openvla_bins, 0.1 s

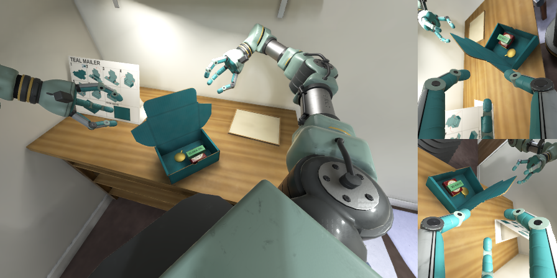R 15 -225 595, -73 68 10, -67 -74 8, 69, tips 0 -43 146, 37 21 146, -37 22 146. L -297 -89 461, 65 14 75, 17 93 -31, 71, tips 0 43 146, 38 -22 146, -38 -22 147. Base. Head -40 48. Camera 571, 1 -66 -75

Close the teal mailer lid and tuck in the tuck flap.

125 130 127 128 129 129 125 128 128 128 128 128 128 128 128 128 132 128 131 132 132 124 127 128 128 128 128 128 128 128 128 128 128 128 128 128 128
